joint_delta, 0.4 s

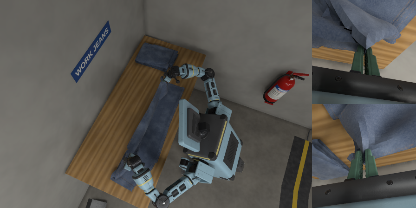R joints 148 61 -89 95 -92 90 -144, 594 -388 990, 42 -2 -91, 4 100 -1, 7. L joints 144 62 -84 96 87 -91 34, 589 386 986, 42 1 -91, -1 100 1, 5. Torso joints 263. Base. Camera 284 558 2562, 16 -40 -90, -92 -39 0

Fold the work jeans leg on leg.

R501500499499497502500501 L501499500498499497498495 B503500500
